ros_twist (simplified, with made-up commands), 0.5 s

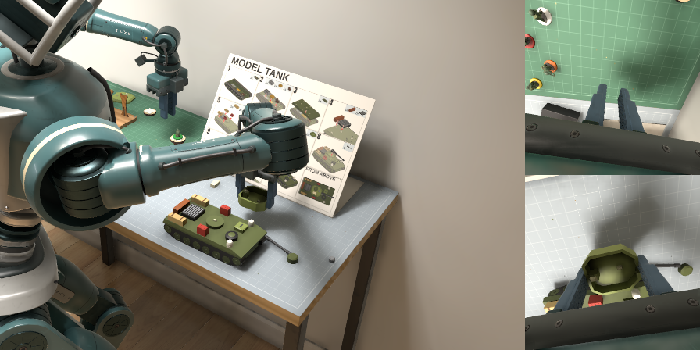R 464 -49 75, 2 -1 -100, 54 -84 2, 67. L 418 378 92, -1 0 -100, 92 38 -1, 18. Base. Camera -118 -1010 888, 44 71 -56, 87 -48 7

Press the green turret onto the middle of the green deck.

right_twist: {linear: {x: -0.170, y: -0.028, z: 0.047}, angular: {x: -0.01, y: -0.01, z: -0.08}}
right_gripper: {position: 0.061}
left_twist: {linear: {x: 0.000, y: 0.000, z: 0.000}, angular: {x: 0.00, y: 0.00, z: 0.00}}
left_gripper: {position: 0.018}
cmd_vel: {linear: {x: 0.000, y: 0.000}, angular: {z: 0.000}}
